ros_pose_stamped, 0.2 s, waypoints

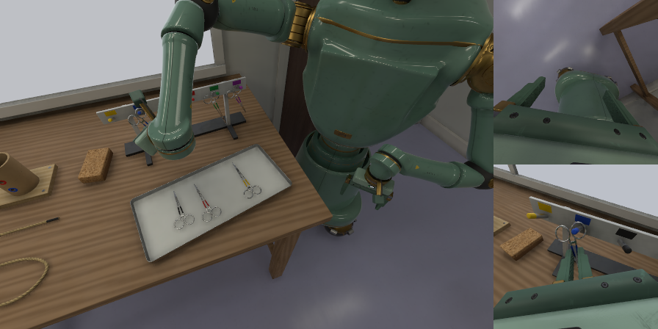R 568 -454 904, -28 -83 -48, -94 15 30, 9. L 284 139 616, 0 0 -100, 0 -100 0, 110. Camera 819 6 1299, -53 -33 -78, -51 86 -2
right_pose: {position: {x: 0.5676, y: -0.4535, z: 0.9042}, orientation: {x: 0.614, y: -0.600, z: 0.221, w: 0.462}}
right_gripper: {position: 0.0093}
left_pose: {position: {x: 0.2845, y: 0.1392, z: 0.6162}, orientation: {x: -1.000, y: 0.000, z: 0.001, w: 0.000}}
left_gripper: {position: 0.1100}

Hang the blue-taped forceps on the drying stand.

right_pose: {position: {x: 0.5646, y: -0.4571, z: 0.8996}, orientation: {x: 0.614, y: -0.600, z: 0.220, w: 0.463}}
right_gripper: {position: 0.0000}
left_pose: {position: {x: 0.2845, y: 0.1394, z: 0.6162}, orientation: {x: -1.000, y: 0.000, z: 0.000, w: 0.000}}
